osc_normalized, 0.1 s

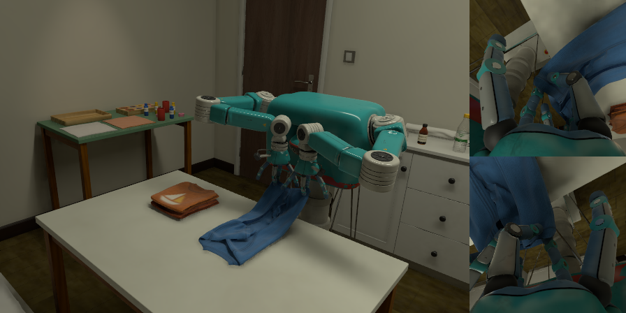R 254 -33 109, -1 0 -100, -95 -31 0, 0, tips 0 -18 122, 75 0 122, 0 -6 121, -76 0 122. L 263 94 109, 0 0 -100, 95 31 0, 1, tips 0 8 121, 76 0 122, 0 -7 121, -80 0 121. Base. Camera 1328 719 655, -70 -63 -33, -68 73 3

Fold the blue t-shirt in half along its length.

[-0.006, -0.002, 0.044, 0.000, 0.000, 0.000, 1.00, 0.000, 0.000, 0.000, 0.000, 0.000, 0.000, 0.000, 0.000, 0.000, 0.000, 0.000, 0.000, -0.005, 0.001, 0.045, 0.000, 0.000, 0.000, 1.00, 0.000, 0.000, 0.000, 0.000, 0.000, 0.000, 0.000, 0.000, 0.000, 0.000, 0.000, 0.000, 0.000, 0.000, 0.000]
